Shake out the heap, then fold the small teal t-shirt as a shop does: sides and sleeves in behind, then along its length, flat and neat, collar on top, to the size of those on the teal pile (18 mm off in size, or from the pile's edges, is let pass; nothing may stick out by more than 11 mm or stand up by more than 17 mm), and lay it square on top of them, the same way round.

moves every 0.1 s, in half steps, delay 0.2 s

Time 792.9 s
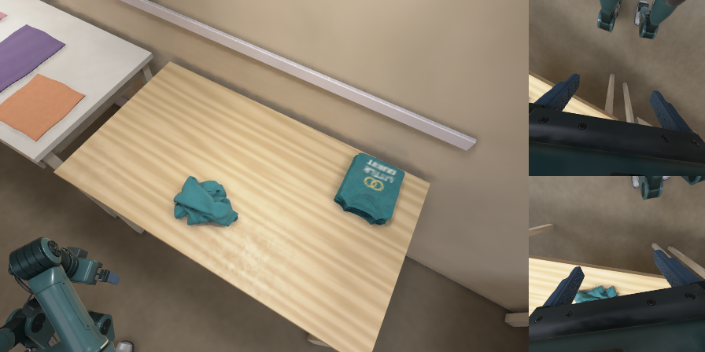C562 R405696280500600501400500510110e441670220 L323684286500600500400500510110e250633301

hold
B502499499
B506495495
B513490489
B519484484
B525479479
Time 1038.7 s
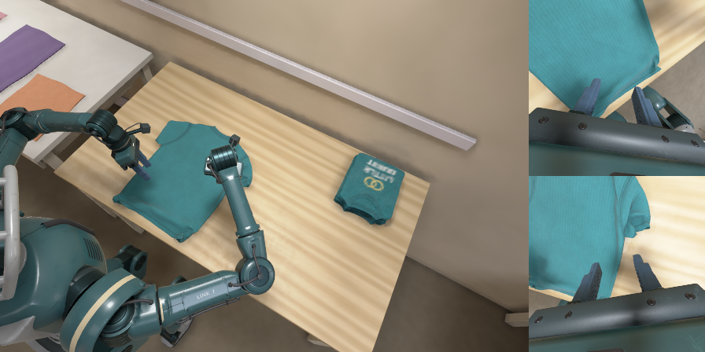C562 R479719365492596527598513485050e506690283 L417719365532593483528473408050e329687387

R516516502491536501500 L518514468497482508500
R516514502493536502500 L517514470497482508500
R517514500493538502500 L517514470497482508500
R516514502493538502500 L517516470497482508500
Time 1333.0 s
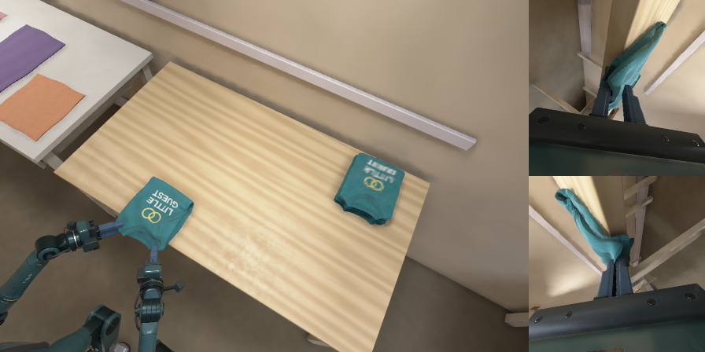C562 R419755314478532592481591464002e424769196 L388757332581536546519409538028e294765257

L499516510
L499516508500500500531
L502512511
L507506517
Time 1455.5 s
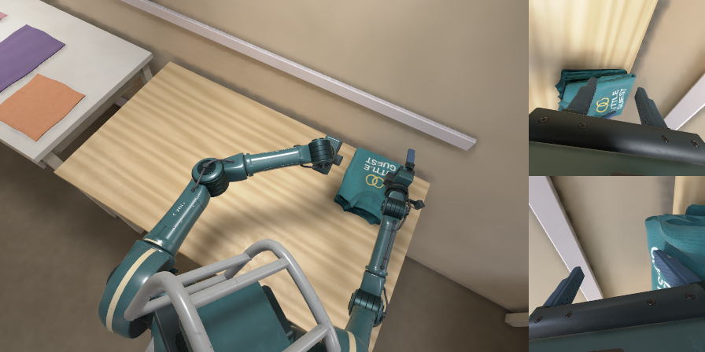C562 R633720384540522589490597480110e586726267 L568713383538582543537444574060e475677342

R510492497
R511498498
R514504496
R514504496
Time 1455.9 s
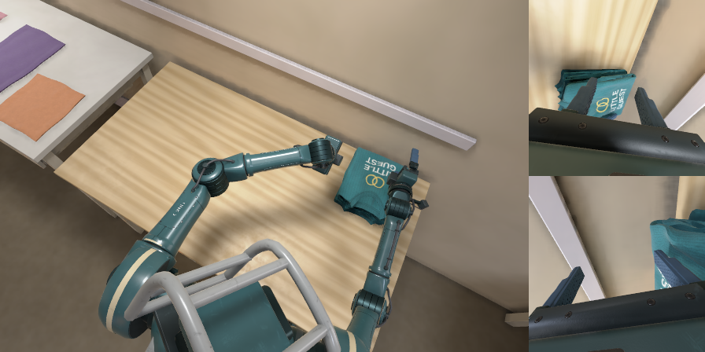C562 R635719383540522589490597480110e588725267 L568713383538582543537444574060e475677342

R510506497
R505508498
R503510499
R503510499
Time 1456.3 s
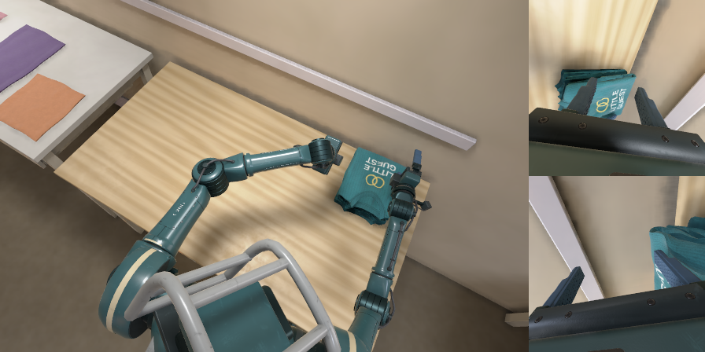C562 R637720383540522589490597480110e589725266 L568713383538582543537444574060e475677342

R501510498
R501508498
R503508499
R503510499
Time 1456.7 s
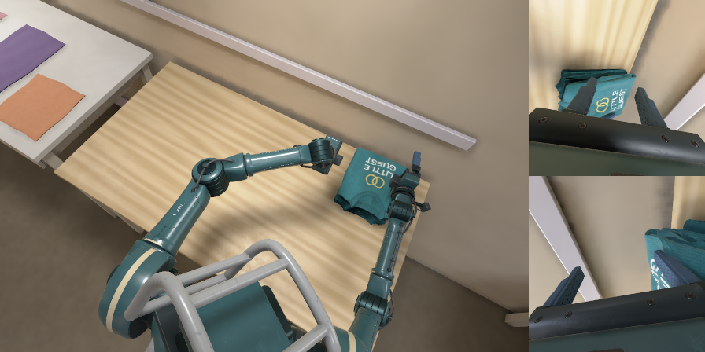C562 R638722382540522589490597480110e589725265 L568713383538582543537444574060e475677342

R503510499
R502510501
R502510501
R501508498
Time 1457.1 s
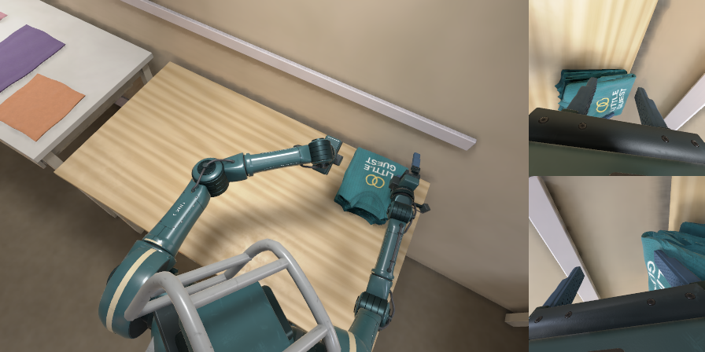C562 R638724382540522589490597480110e589726265 L568713383538582543537444574060e475677342

R501506498
hold
hold
hold
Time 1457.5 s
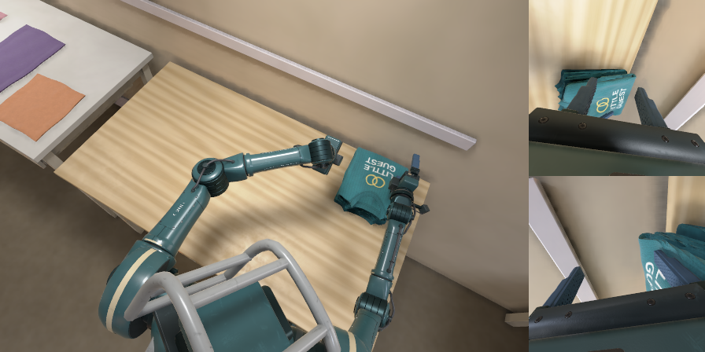C562 R638725382540522589490597480110e589726265 L568713383538582543537444574060e475677342

hold
R500496500
R500492500
R500488500e496502505
R500488500
R499488502
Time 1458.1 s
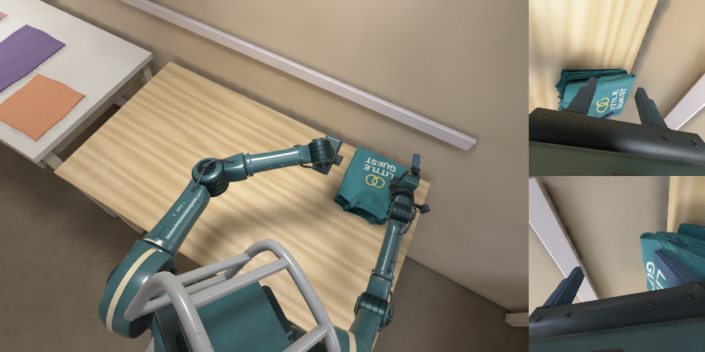C562 R638724382540522589490597480110e589726265 L568713383538582543537444574060e475677342

R500488500
R500488500
R498488499
R494486492
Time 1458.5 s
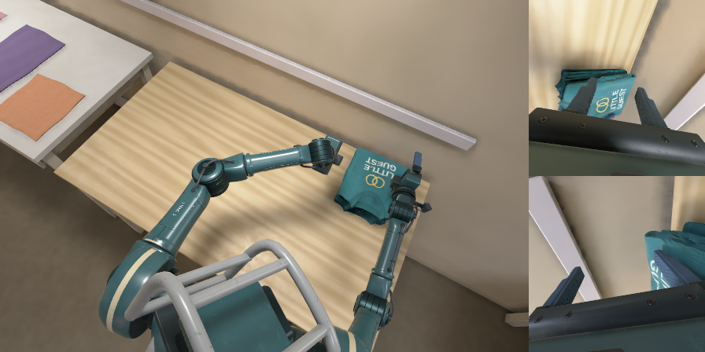C562 R638721382540522589490597480110e589726266 L568713383538582543537444574060e475677342

R491486482
R489488477
R488488479
R488486479
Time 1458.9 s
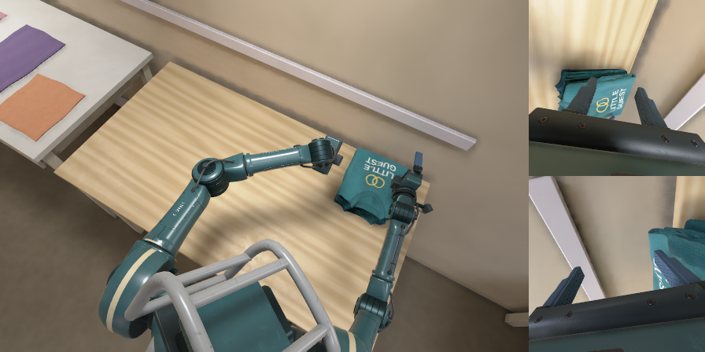C562 R637719379540522589490597480110e589727263 L568713383538582543537444574060e475677342

R489486477
R485492471
R480500465
R477500462
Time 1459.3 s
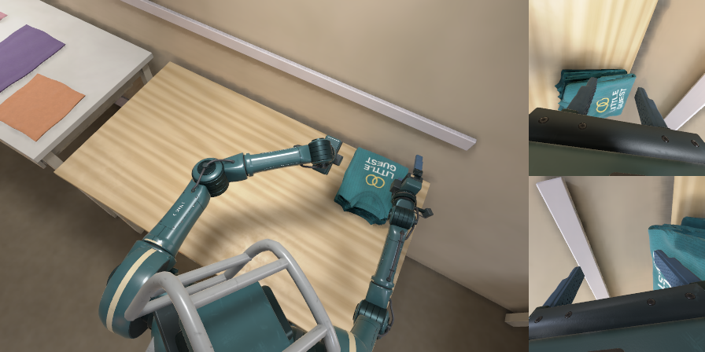C562 R634716374540522589490597480110e588730259 L568713383538582543537444574060e475677342

R478500460
R478500460
R479500463e485518469
R487500476
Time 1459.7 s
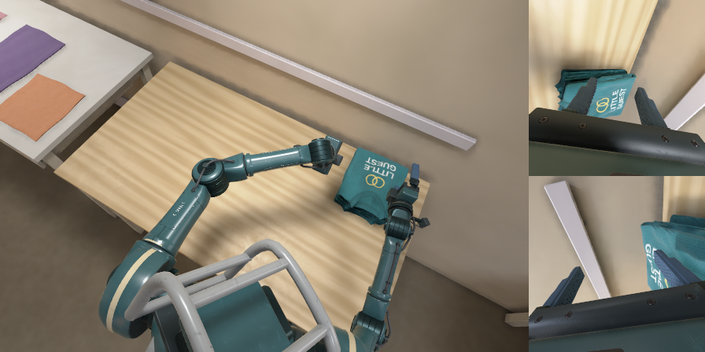C562 R629716365540522589490597480110e587734251 L568713383538582543537444574060e475677342

hold
hold
hold
R486502480
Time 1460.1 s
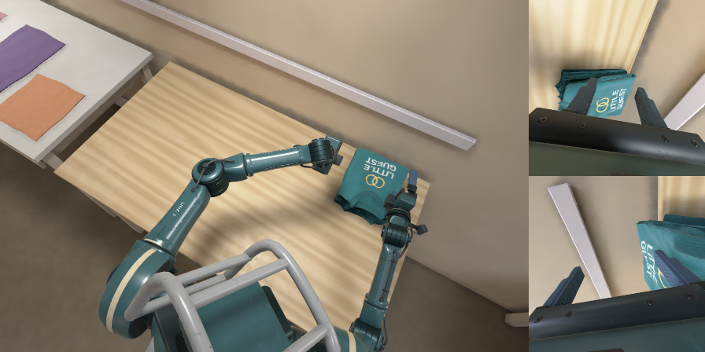C562 R627716362540522589490597480110e585735248 L568713383538582543537444574060e475677342

R472504458
R466504448
R467504448
R469504449
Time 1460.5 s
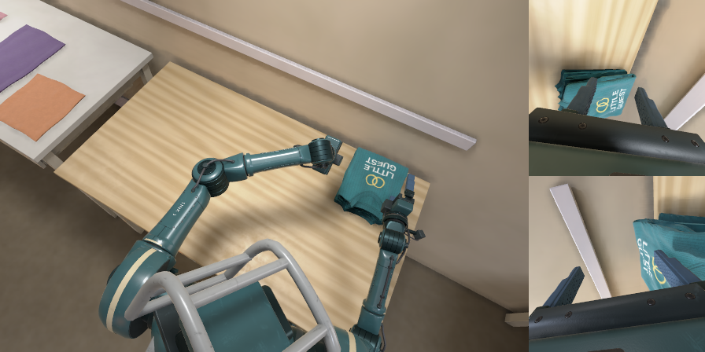C562 R622717355540522589490597480110e583738242 L568713383538582543537444574060e475677342

R467504448
R467504448e470514453
R469506451
R475518463
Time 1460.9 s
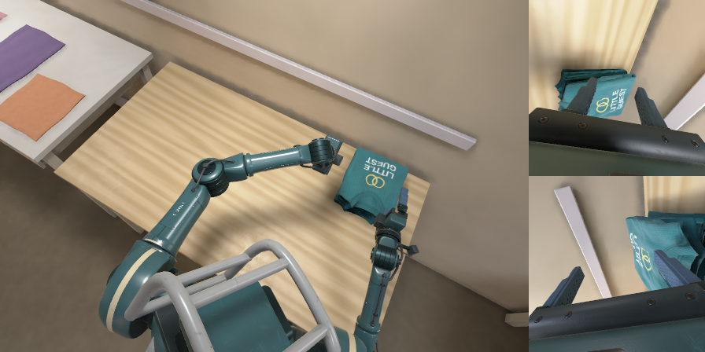C562 R616717345540522589490597480110e580741233 L568713383538582543537444574060e475677342

R484530479502498501500
R488534485504498499500
R488536485503498499500
R486536485503498499500
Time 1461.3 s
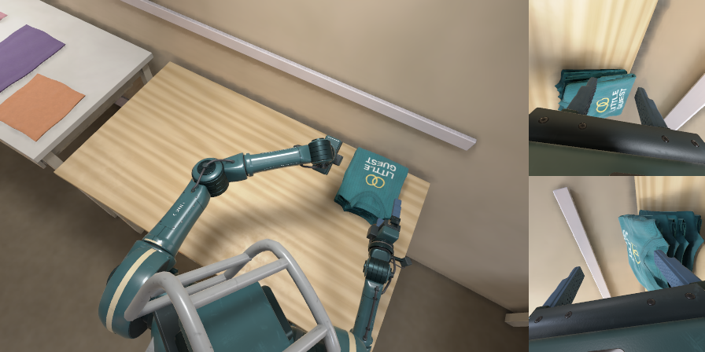C562 R611723338539521589490598481110e573743223 L568713383538582543537444574060e475677342

R488536485503498499500
R488536485503498499500
R488534485503498499500
R486534485503496499500
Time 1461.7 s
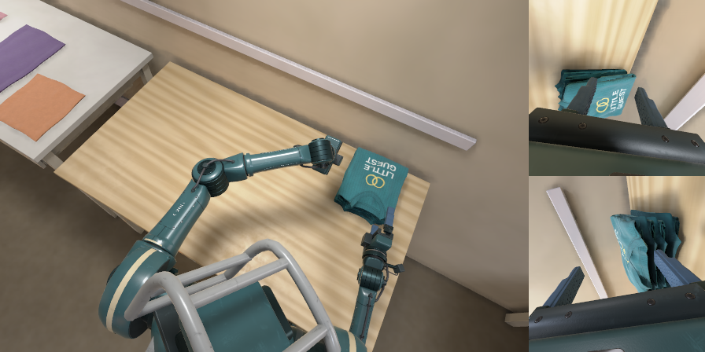C562 R609730334538519590492598483110e568743216 L568713383538582543537444574060e475677342

R488534485
R493520491
R497506497
hold
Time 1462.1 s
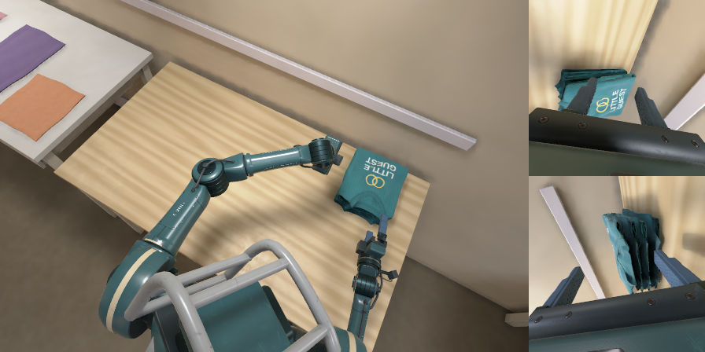C562 R606736332537518591492598484110e566743211 L568713383538582543537444574060e475677342

hold
R497482508494502504460 L483496507499502497530
R494464517487502508460 L466492513498504495500
R490454522485502507460e520506552 L455492518498504495500
R491454520483502507460e518504557 L456494516498504495500
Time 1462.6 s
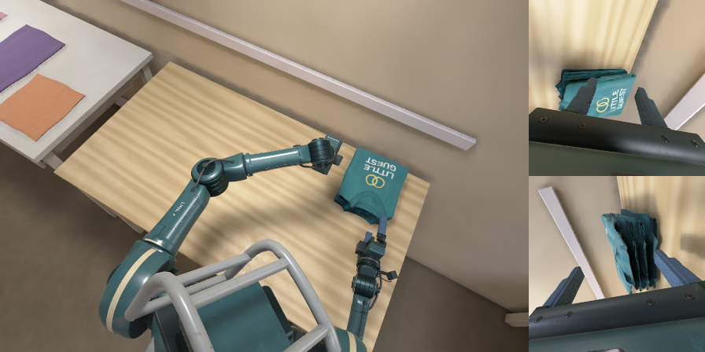C562 R606734332537521590490598481103e567743215 L566712383539582542537444574069e471677344

R491454518482502509461e522500563 L456494516498506495500
R490458522482502509460e526496571 L458492517496506494520
R486474540482504509460 L468494512
R483490560482504509460 L478496507499502497500
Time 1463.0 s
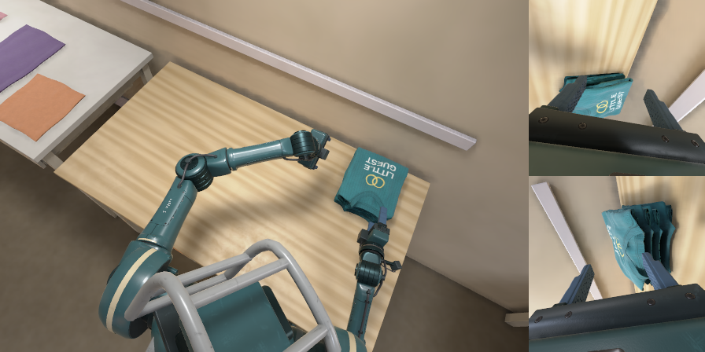C562 R604724336537534586484594469067e572744228 L556710387544581539538444574094e460679347

R481498572480502508460 L483498507499502497500
R480500574480502508460 L482498509
R479498571482502509465 L483498505499502497500
R480498569482502509500 L483496505
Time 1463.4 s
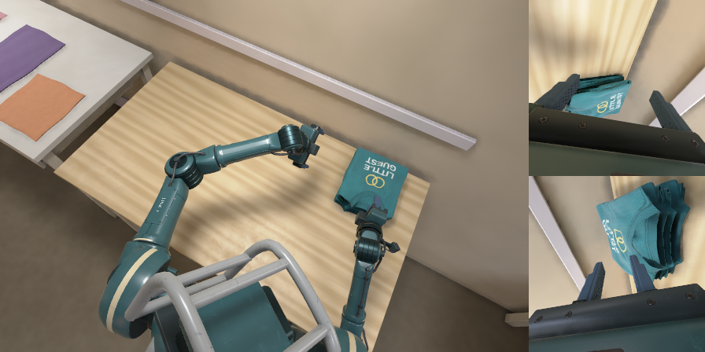C562 R600722349537548580478588457031e573741249 L551710389546580537538444574110e455679348

R478498569480502508500 L483496507499502497500
R480498569480502508500 L483498507
R479496571480502508500 L483498507
R480498569482502509500 L485496505499500497500
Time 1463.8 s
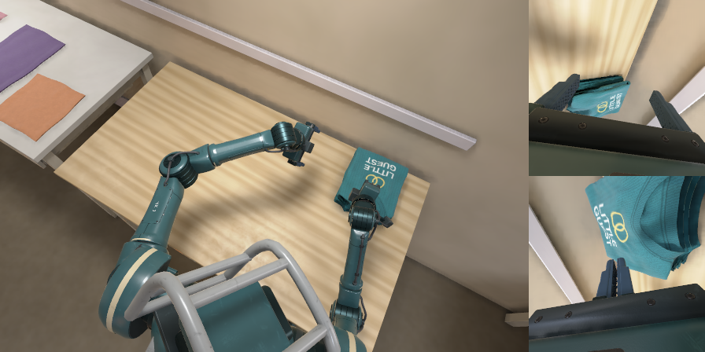C562 R596722364535561571472579446000e572733268 L548709390548580536538444574110e451680348

R485506560487502506500e482458562 L490498503
R490516552490500505500e485468543 L496500501
R495520549492500504500e490468535
R495518549494500504500e492466533
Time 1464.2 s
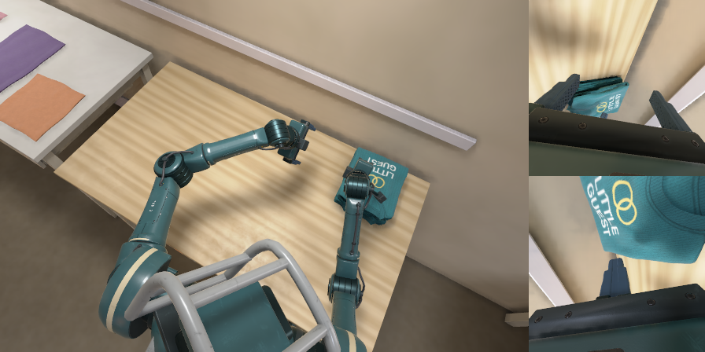C562 R593723378533571562467571437000e569723282 L545708391549579536537444574110e448681349

R493520549494500504500
R495520549492500504500
R495518549492498504500
R493518549494498504500
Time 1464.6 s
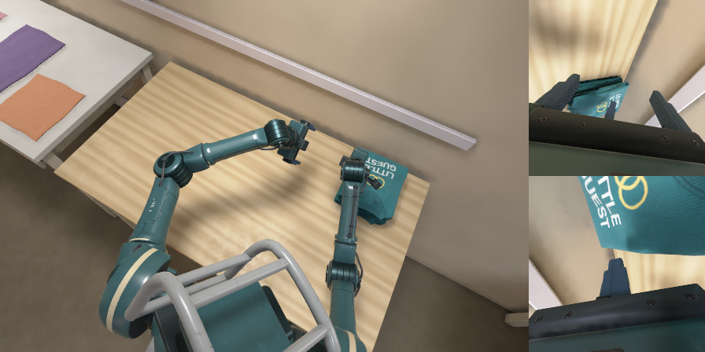C562 R592727389531575558465566433000e568715290 L545708391549580536537444574110e448680349

R493520549494500504500
R495518545495500502500
R498510529497500501500
hold
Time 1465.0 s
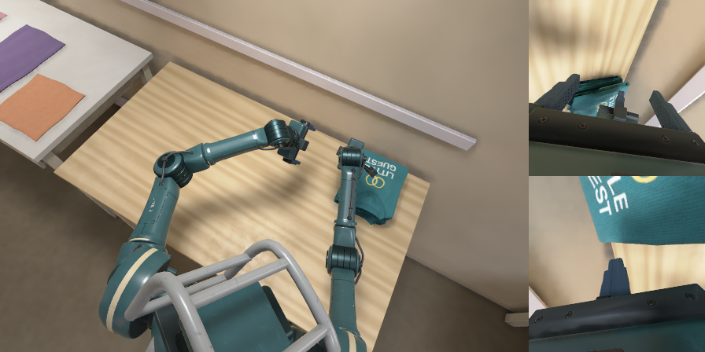C562 R591731399528579554464561430000e566702298 L545708391549580536537444574110e448680349

hold
hold
hold
hold
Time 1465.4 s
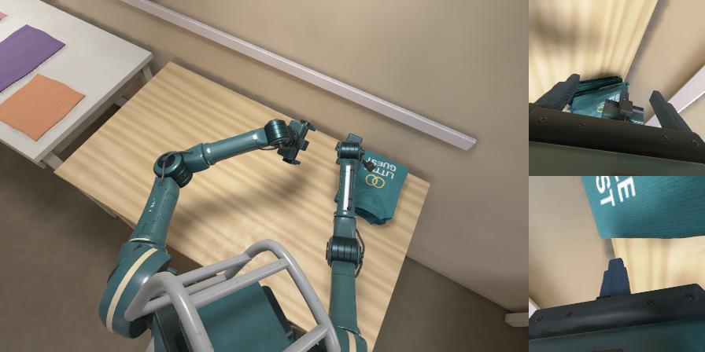C562 R591732402528580554463561429000e565700299 L545708391549580536537444574110e448680349

R504510495
R505520491
R508524490
R508522490
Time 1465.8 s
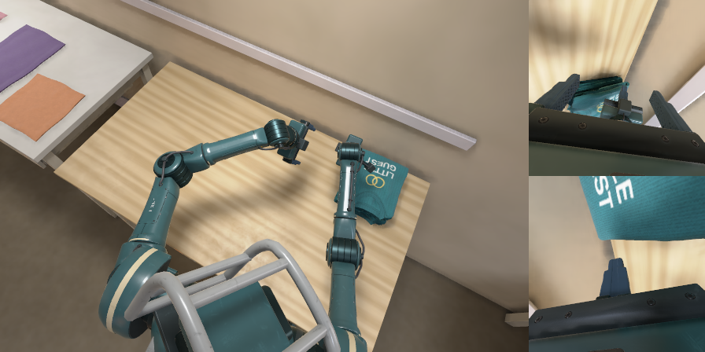C562 R591734401528580554463560429000e566702298 L545708391549580536537444574110e448680349

R505518493
R503514499
R502512501
R501512498
